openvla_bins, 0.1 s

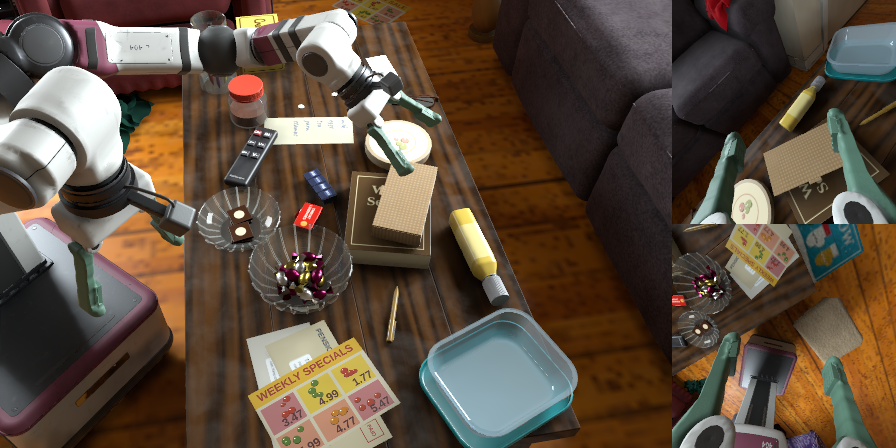R -221 47 671, 0 65 76, -58 62 -53, 100. L 133 -131 1000, 73 62 29, -45 76 -47, 100. Camera 1350, 0 -65 -76

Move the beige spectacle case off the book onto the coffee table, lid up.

128 128 128 128 128 128 255 130 135 136 122 118 121 255
